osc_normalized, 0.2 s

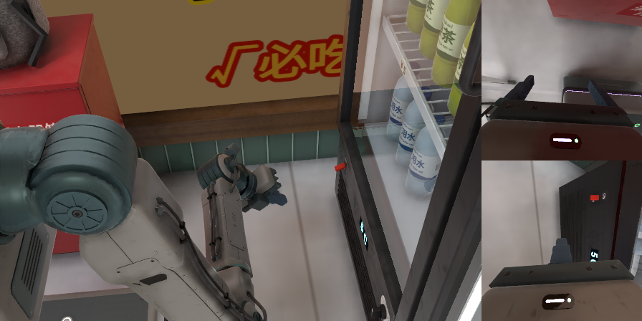R 460 -496 238, 22 -63 -74, 5 -75 66, 0. L 359 240 312, 0 0 -100, 0 -100 0, 110. Camera -346 -412 1232, 69 0 -73, -7 -100 -6

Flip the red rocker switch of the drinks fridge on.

[0.211, -0.186, -0.082, -0.210, -0.070, 0.039, 1.00, 0.000, 0.000, 0.000, 0.000, 0.000, 0.000, -1.00]
